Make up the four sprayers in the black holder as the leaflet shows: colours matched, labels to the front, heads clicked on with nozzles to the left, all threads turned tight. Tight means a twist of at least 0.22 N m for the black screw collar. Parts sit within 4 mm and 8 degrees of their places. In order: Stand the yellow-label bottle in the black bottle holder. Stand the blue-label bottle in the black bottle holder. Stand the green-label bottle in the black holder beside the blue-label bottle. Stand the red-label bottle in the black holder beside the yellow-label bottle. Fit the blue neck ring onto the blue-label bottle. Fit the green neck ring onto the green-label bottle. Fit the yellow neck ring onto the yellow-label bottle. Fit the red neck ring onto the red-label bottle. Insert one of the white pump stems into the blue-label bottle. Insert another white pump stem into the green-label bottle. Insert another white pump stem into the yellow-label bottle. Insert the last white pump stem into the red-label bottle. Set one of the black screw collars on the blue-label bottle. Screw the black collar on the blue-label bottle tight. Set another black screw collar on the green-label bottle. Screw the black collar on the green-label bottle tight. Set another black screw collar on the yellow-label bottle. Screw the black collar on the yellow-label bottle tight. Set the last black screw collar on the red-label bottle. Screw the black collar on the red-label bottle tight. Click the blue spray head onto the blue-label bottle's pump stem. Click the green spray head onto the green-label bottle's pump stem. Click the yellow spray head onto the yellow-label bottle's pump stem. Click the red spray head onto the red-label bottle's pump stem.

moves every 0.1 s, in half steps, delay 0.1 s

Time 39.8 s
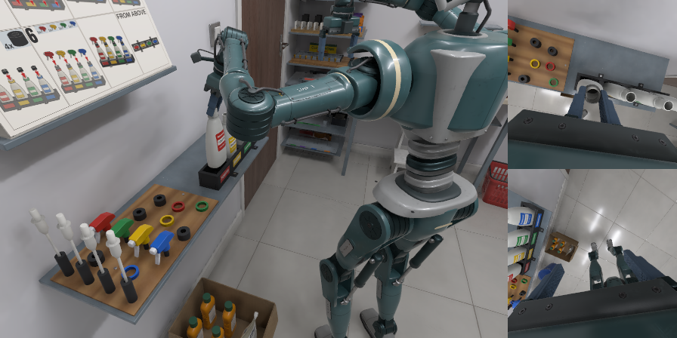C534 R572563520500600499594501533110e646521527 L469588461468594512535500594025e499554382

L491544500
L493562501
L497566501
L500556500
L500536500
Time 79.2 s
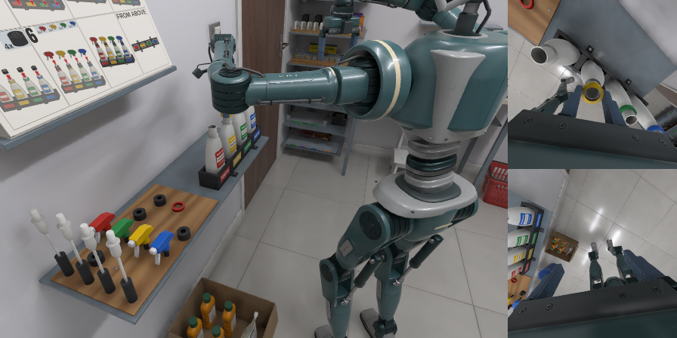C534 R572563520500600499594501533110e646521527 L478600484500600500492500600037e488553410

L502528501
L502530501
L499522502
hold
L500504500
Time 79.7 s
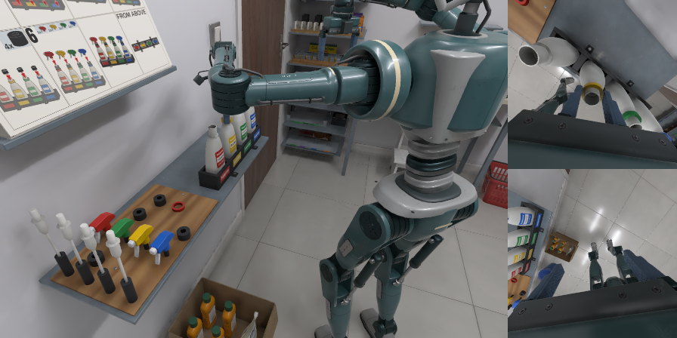C534 R572563520500600499594501533110e646521527 L478606484500600499492501600037e488554410

hold
hold
L500500500500500500517
hold
hold
hold
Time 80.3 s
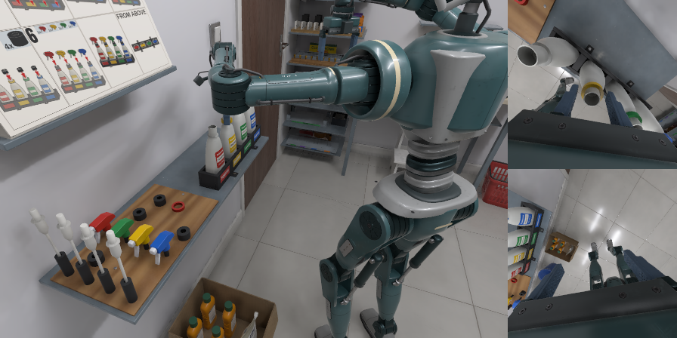C534 R572563520500600499594501533110e646521527 L478606484500600500492500600054e488554410

hold
hold
L500478500
L500458500e497490501
L496458500e496490503
L487474498500502500500e496494503
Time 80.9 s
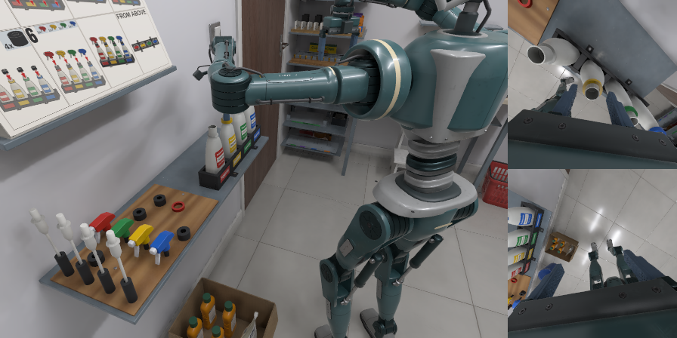C534 R572563520500600499594501533110e646521527 L478600484500600500492500600054e488553410

L467498495e497500501
L447522490500502500500
L431546483500504500500
L424562473500506500500
L431568458500506500500
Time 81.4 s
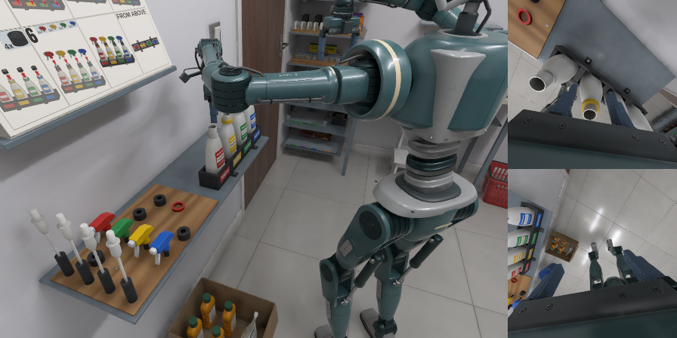C534 R572563520500600499594501533110e646521527 L466605482500600500495500600054e488553410

L443568442500506500500
L460560421500506500500
L475552408500508500500
L489542402502508501500
L495536398500506500500
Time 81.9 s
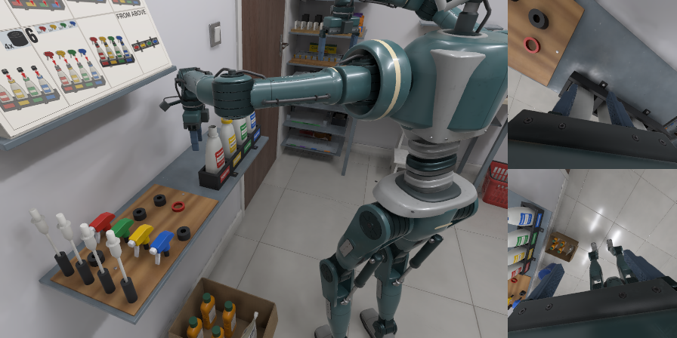C534 R572563520500600499594501533110e646521527 L454620463500600500501500600054e490552401

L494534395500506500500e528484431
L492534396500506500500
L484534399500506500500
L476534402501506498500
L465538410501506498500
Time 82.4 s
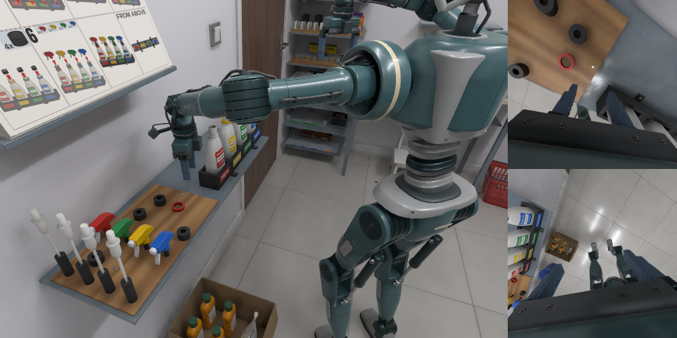C534 R572563520500600499594501533110e646521527 L451629436500600500507500600054e497548385

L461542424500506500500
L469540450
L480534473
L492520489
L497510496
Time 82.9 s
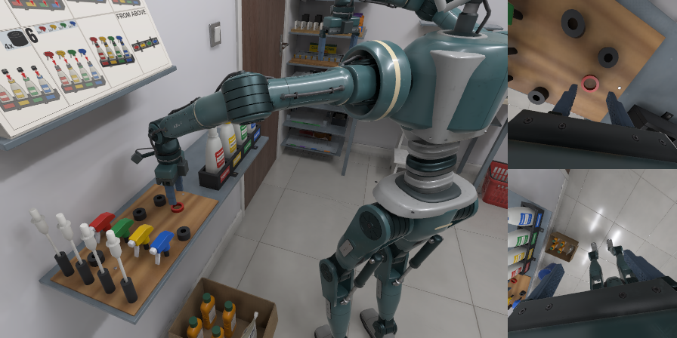C534 R572563520500600499594501533110e646521527 L443639422500600500510500600054e498548384

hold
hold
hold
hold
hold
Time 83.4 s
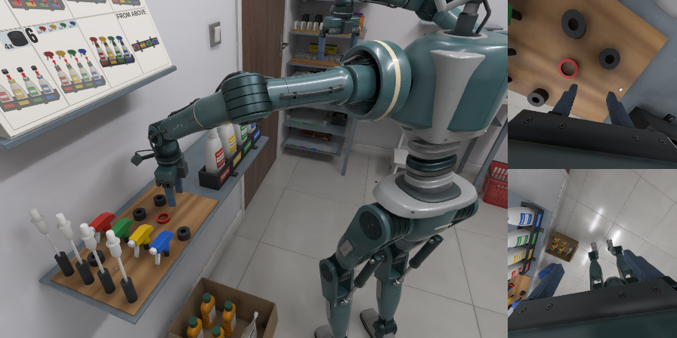C534 R572563520500600499594501533110e646521527 L443640422500600500510500600054e497548385

L492496485
L482492467
L476492458
L475496459
L482504472500502500500
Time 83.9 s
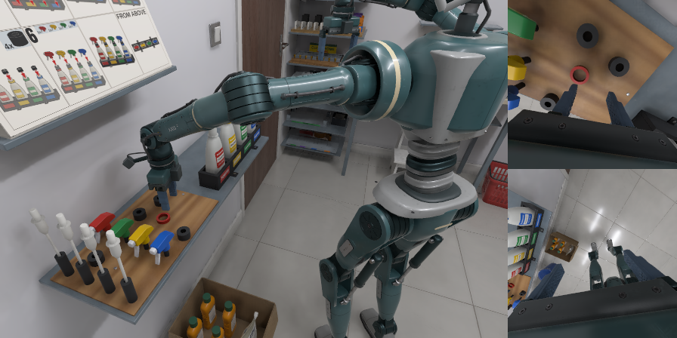C534 R572563520500600499594501533110e646521527 L439638415500600500510500600054e498548384

L492512485
L498510495
L499506497
hold
hold
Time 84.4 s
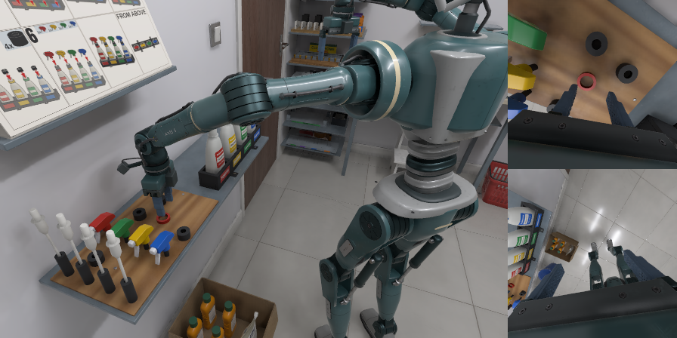C534 R572563520500600499594501533110e646521527 L437640412500600500511500599054e497548385

hold
L494516488499498497500
L488532479
L486540482
L494536490
L497522496
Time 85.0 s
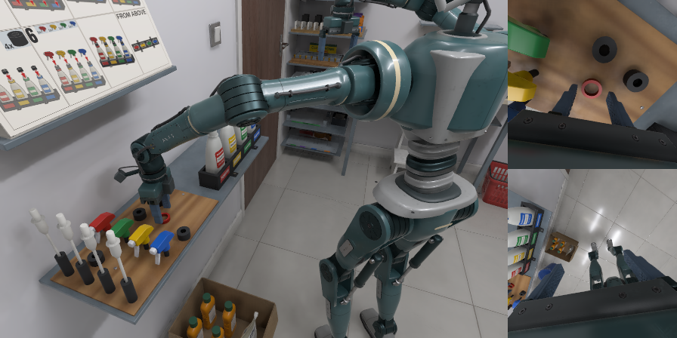C534 R571563520500600499594501533110e646521527 L435645409501600500510500600054e495551389

hold
hold
L500500500500500500475
hold
hold
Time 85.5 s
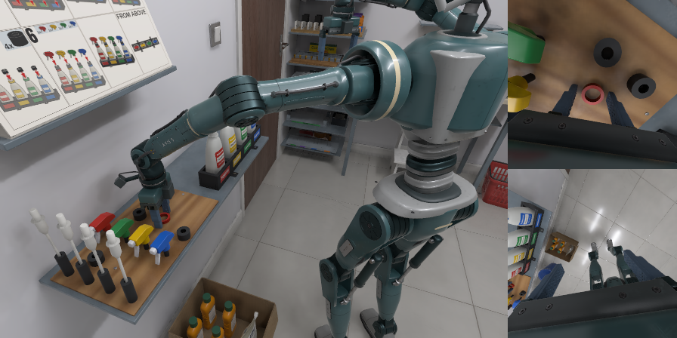C534 R572563520500600499594501533110e646521527 L435648409501600500510500600051e494552390

hold
hold
hold
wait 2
L505480503
L513456506
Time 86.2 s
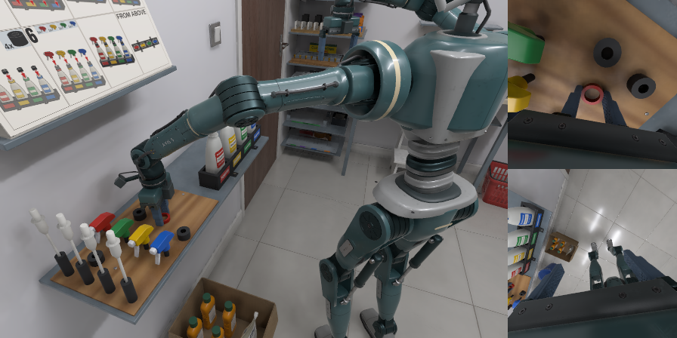C534 R572563520500600499594501533110e646521527 L435648409501600499510500600037e494552390

L532436517e529476448
L550428530e537478440
L563428541e539472446
L569430546500500500500e533472458
L569430551e529476467
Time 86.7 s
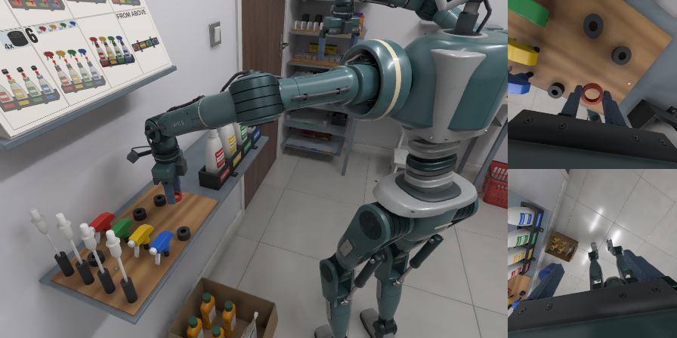C534 R572564520500600499594500533110e646521527 L446631416500600500510500600037e502546378

L565430553
L559430557
L555430562
L545426568
L537426571500500500500
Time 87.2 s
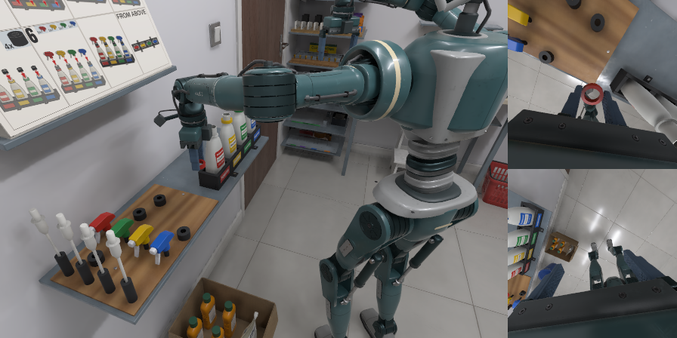C534 R572563520500600499594500533110e646521527 L462612430500600500510500600037e507541372

L526426575
L521426577
L513426579
L508430577500498500500
L503446568
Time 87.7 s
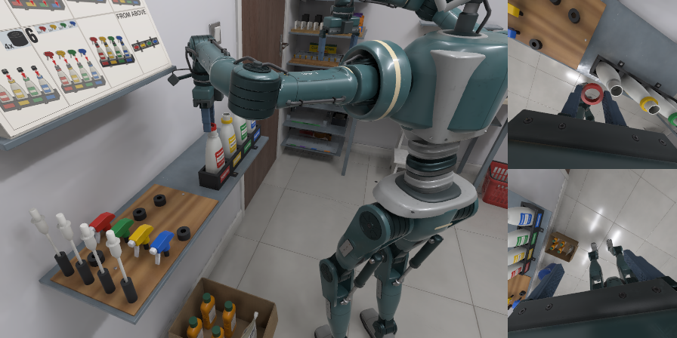C534 R572563520500600499594500533110e646521527 L469592450500600500510500600037e500543380

L503464555500500500500
L501488536
L500506518
L499512506
hold
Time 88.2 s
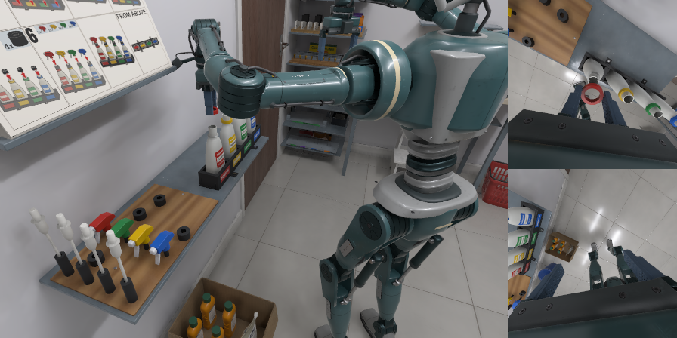C534 R572563520500600499594501533110e646521527 L469587460500600500509500600037e494547391

hold
hold
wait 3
L498518499
L497536501
L497548501
